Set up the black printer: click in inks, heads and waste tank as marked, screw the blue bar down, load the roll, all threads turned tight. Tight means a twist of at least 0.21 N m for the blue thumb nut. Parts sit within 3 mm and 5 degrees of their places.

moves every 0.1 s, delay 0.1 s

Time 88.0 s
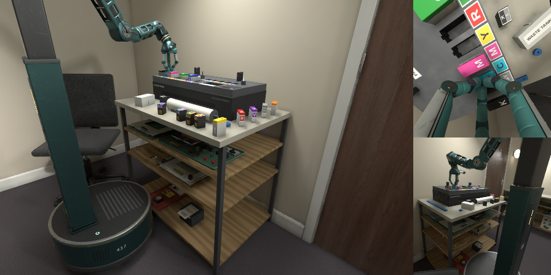C522 R444535605501600501403501524004t500490652i509505651m491505651e393486553

R500517500t500501499i498499499m502499499
R499520499t500506497i493496496m508496496
R500521500t500510495i487492492m513492492
R498521500t500512494i484491490m516491490
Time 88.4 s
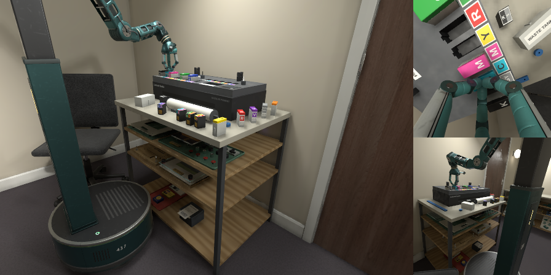C522 R445536605502600501403502524000t500493649i506504649m494504649e394486553

hold
Rt500511495
hold
R497517500
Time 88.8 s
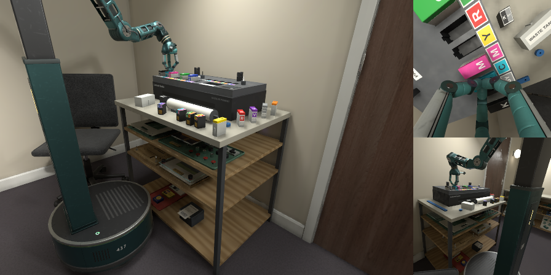C522 R445536605502600501403502524000t500493649i506503649m494503649e394486553

R497505501
R497490503499499502500
R498472513499495500500t500504498i493496495m507496495
R500457525500490498500t500491501i506504500m494504500
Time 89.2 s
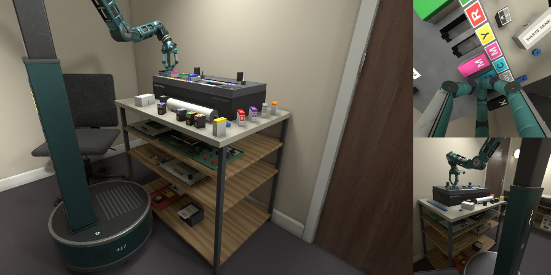C522 R444531607501600500402501521000t500493650i506504650m494503650e394486554

R500453535499485497500t500482503i516509503m484509503
R501455542499482497500t500482503i516509503m484509503
R503457546498480496500
R503457548498480496500t500496500
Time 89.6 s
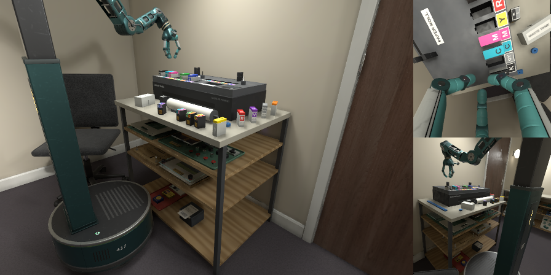C522 R446510626507600498400507493034t500474653i522513652m478513652e397476567

R501457547498480496500
R500455545499480496500
R500454544498479495500
R500454543498478495500
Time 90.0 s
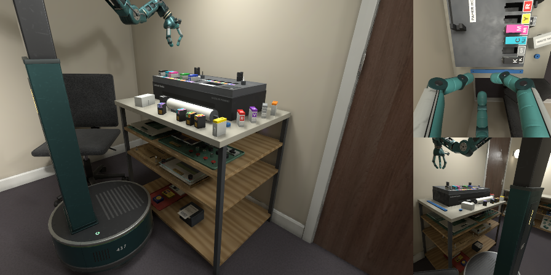C522 R447494642512599497406511468036t500474652i523513652m477513652e399460581

R499456542498478495500
R499458540499479496500
R499460536499481496500
R499464531500483495500
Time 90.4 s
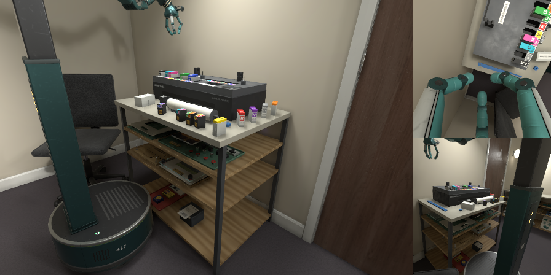C522 R447476659519598499420515441036t500474652i523513652m477513652e400442590

R498469526500485495500
R498475520501488496500
R499485512501493498500
hold
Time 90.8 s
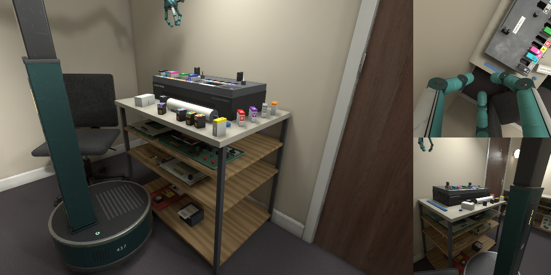C522 R447465668525597502433519429036t500474652i523513652m477513652e399431594

R501500501
hold
hold
hold
R500502500
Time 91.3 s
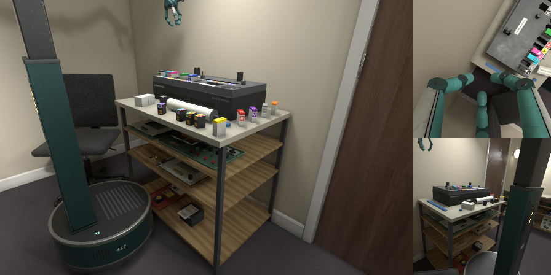C522 R447465668525597503433519428036t500474652i523513652m477513652e399431594

R500506500e500507500
R500510500e500511499
R500514500e500515499
R500516500e500517500
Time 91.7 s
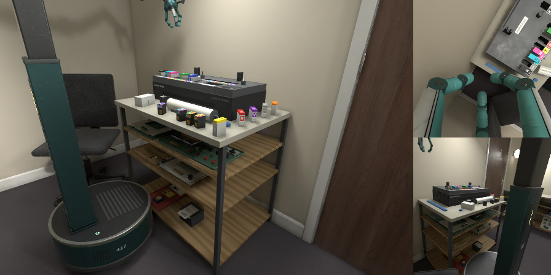C522 R447470668524597503433519429036t500474652i523513652m477513652e399434594

R500522499e500523500
R500524500500499500500e500525500
R500527500e500526499
R500527500e500525499
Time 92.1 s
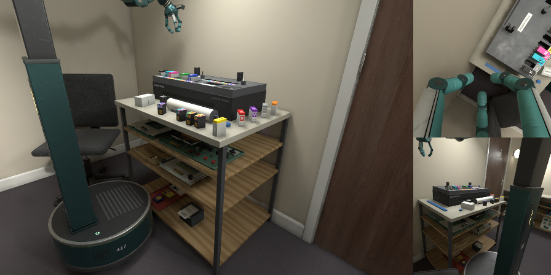C522 R447479668524597503433519428036t500474652i523513652m477513652e399444594

R500524500e500522500
R500521500e500521500
R500520500e500521500
R500521500e500522500
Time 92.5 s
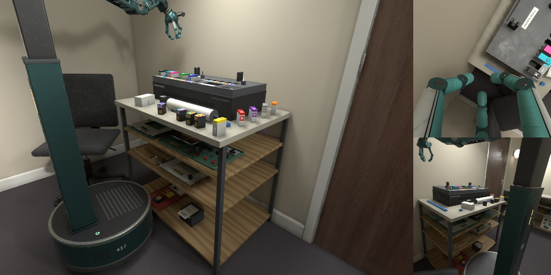C522 R447490668524597503433519428036t500474652i523513652m477513652e399454594

R500522500e500522500
R500521500e500522500
R500522499e500522500
R500519499e500520500
